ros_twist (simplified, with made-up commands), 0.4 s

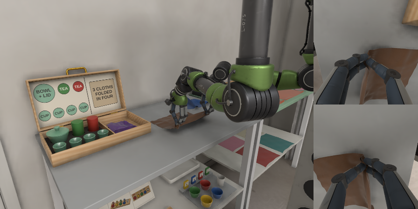R 428 -113 910, 0 0 -100, -100 4 0, 0, tips 0 -7 145, 12 4 147, -12 5 147. L 428 104 911, 0 0 -100, 100 2 0, 0, tips 0 9 146, 12 -2 145, -12 -4 148. Base. Camera -192 709 1290, 75 -58 -32, -61 -79 -1

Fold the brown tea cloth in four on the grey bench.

right_twist: {linear: {x: 0.014, y: 0.000, z: -0.062}, angular: {x: 0.00, y: 0.00, z: 0.00}}
right_gripper: {position: 0.000}
right_thumb: {thumb_x: 0.000, thumb_y: 0.000, thumb_z: 0.000}
right_index: {index_x: 0.000, index_y: 0.000, index_z: 0.000}
right_middle: {middle_x: 0.000, middle_y: 0.000, middle_z: 0.000}
left_twist: {linear: {x: 0.019, y: 0.000, z: -0.049}, angular: {x: 0.00, y: 0.00, z: 0.00}}
left_gripper: {position: 0.000}
left_thumb: {thumb_x: 0.000, thumb_y: 0.000, thumb_z: 0.000}
left_index: {index_x: 0.000, index_y: 0.000, index_z: 0.000}
left_middle: {middle_x: 0.000, middle_y: 0.000, middle_z: 0.000}
cmd_vel: {linear: {x: 0.000, y: 0.000}, angular: {z: 0.000}}
